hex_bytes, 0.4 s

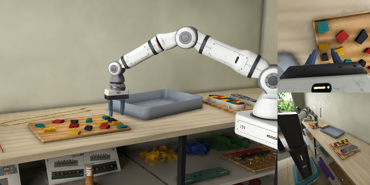R -105 428 1691, -1 100 0, -89 -1 -45, 48. Base. Camera 492, 0 19 98, 100 -1 0

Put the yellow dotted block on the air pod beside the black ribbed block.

7EB7F58908058037EF8F8800800800
